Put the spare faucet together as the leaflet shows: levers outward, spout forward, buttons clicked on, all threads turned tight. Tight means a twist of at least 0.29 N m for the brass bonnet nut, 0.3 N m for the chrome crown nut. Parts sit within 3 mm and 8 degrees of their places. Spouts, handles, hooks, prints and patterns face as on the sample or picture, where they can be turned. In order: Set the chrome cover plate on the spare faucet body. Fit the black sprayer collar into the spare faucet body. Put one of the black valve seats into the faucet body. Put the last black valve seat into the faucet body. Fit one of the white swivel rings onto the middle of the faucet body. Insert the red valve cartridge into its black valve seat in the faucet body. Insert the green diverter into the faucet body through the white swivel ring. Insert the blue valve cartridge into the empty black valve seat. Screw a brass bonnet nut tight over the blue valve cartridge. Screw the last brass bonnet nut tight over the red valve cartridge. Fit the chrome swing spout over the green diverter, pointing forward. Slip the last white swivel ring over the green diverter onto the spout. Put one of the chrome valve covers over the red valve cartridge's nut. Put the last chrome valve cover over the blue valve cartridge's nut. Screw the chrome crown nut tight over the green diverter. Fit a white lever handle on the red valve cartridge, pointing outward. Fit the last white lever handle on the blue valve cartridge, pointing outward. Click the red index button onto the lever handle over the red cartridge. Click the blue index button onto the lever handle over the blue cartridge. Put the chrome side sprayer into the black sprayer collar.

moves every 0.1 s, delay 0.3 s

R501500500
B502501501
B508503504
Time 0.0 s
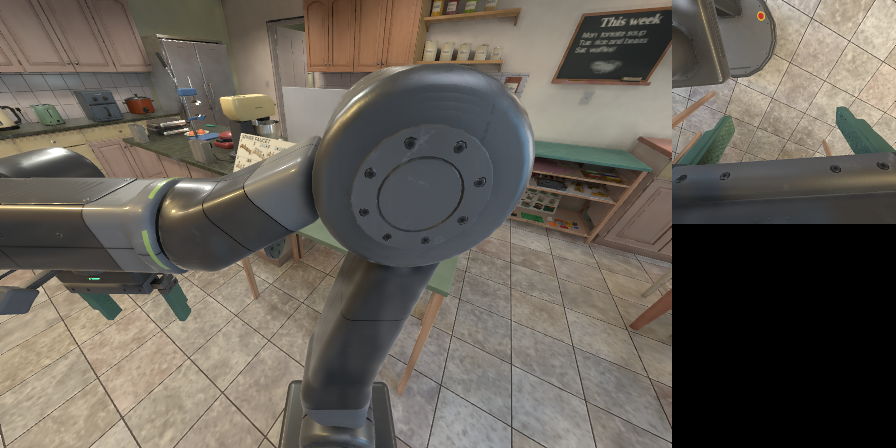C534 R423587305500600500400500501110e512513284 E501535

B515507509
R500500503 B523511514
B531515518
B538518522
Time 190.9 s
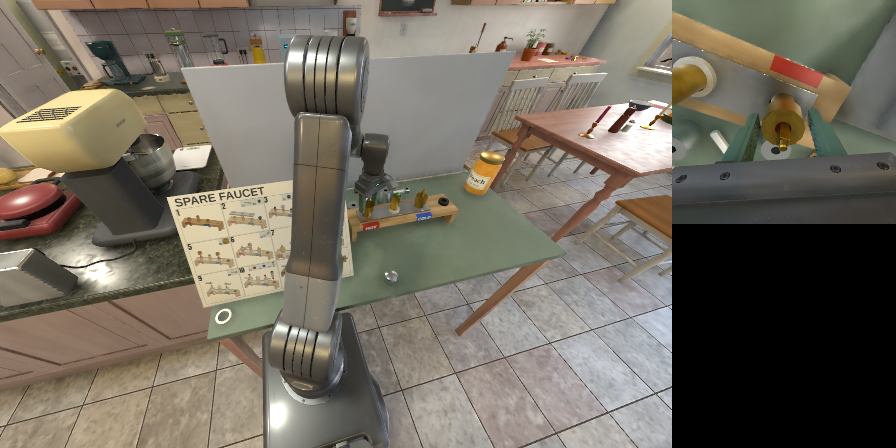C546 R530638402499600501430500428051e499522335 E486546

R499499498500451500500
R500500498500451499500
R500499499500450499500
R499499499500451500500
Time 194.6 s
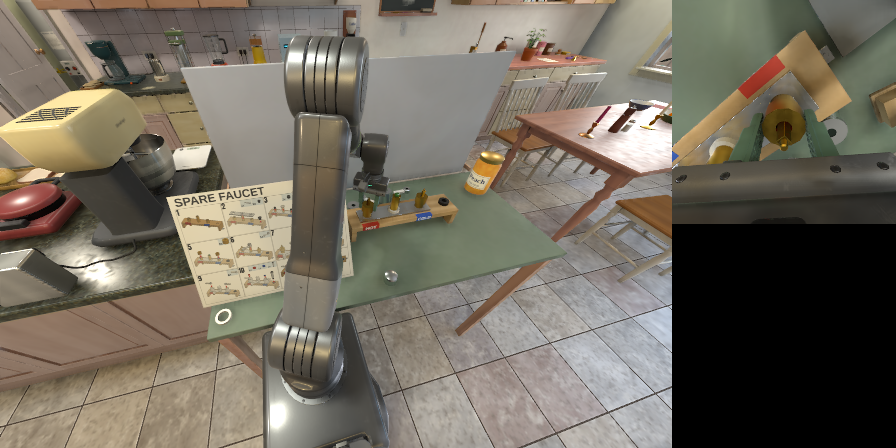C546 R531638402500600500409500542041e499522335 E486546

hold
R499499498501500500510
hold
hold
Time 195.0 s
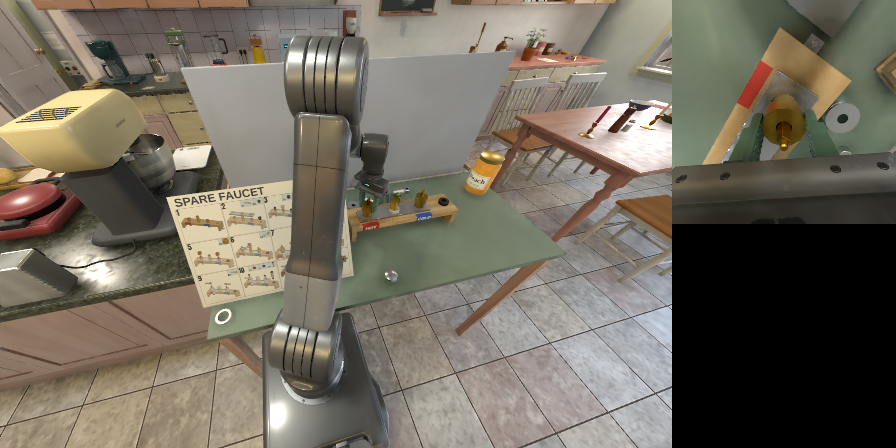C546 R531638402500600500421500561041e499522335 E486546

R499499499
R499499500500498500500
R499500499500483499500
R499500499500464499500
R499499499500453500500
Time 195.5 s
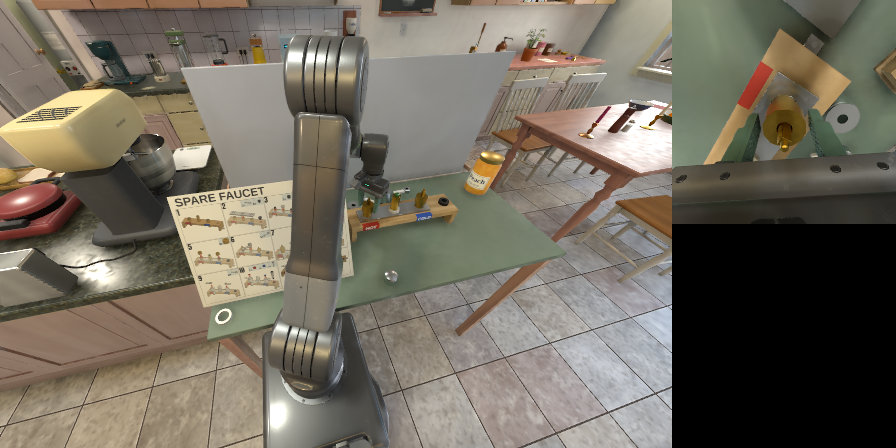C546 R531638402500600501421500561051e499522335 E486546

R500499499500450500500
R500499498500450500500
R499499498500450500500
R499499499500450500500
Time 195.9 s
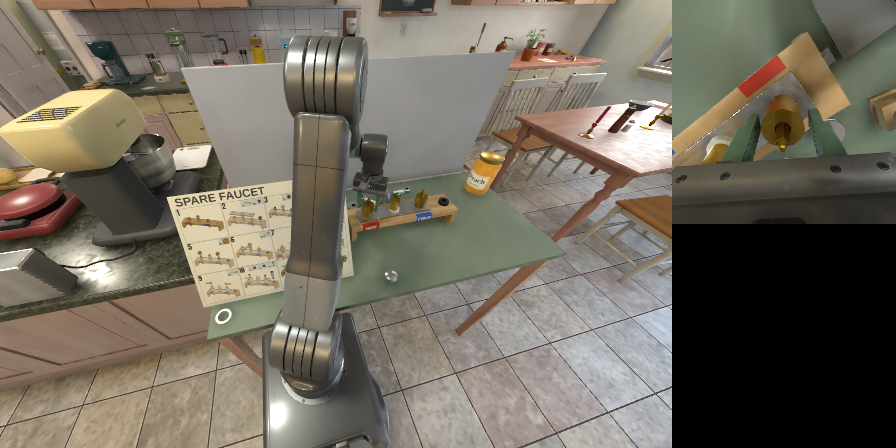C546 R530638402500600501402500522051e499522335 E486546

R500499499500450499500
R500499499500451499500
R499499499500451500500
R499499499500450500500
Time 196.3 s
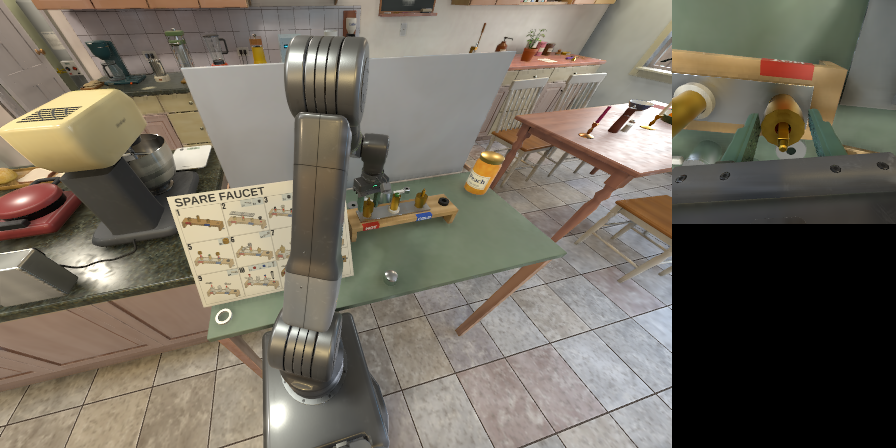C546 R530638402499600501413500450051e499522335 E486546

R500499498500450500500
R500499498500450499500
R499499499500450499500
R499499499500450500500
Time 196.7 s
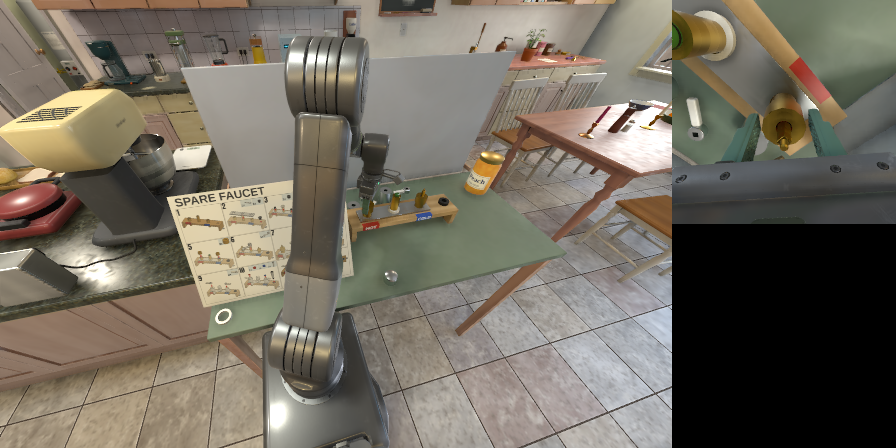C546 R530638402499600500469500405051e499522336 E486546

R499500499500451500500
R500500499500459500500
R499499499500469500500
R499499499500482500500
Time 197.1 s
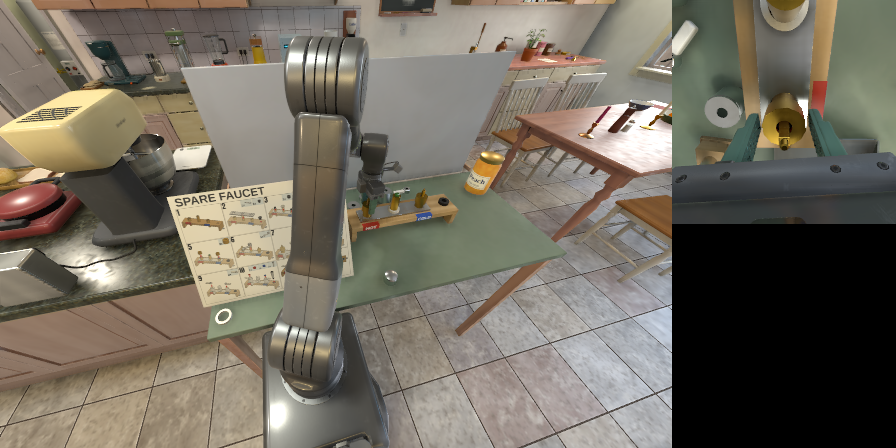C546 R530638402500600500542500409051e499522336 E486546

hold
hold
R500499498500500500460
R500499498500500500460
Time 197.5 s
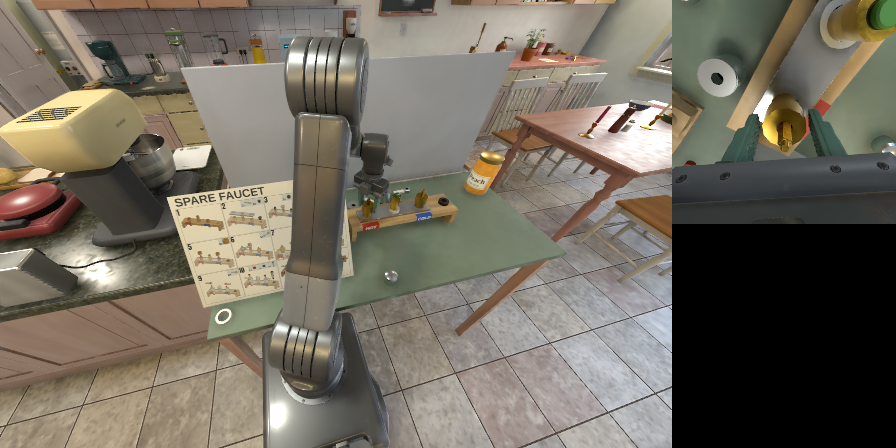C546 R530638402500600499579500438051e499522336 E486546

R500499499501500500460
hold
hold
R499499498500500500490
